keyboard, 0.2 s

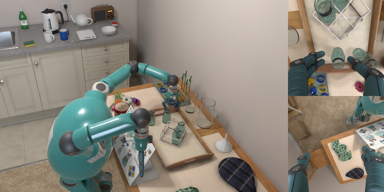R 9 948 832, 0 100 0, -7 0 100, 126, tips 0 -75 146, 12 74 147, -12 74 147. L 224 1283 1607, 1 100 0, -98 1 -22, 56, tips 0 37 145, 12 -36 146, -12 -36 146. Base. Camera 1454, 1 59 80, 100 -2 0

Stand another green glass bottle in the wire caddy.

L> a13 r1 w23 q2 j1
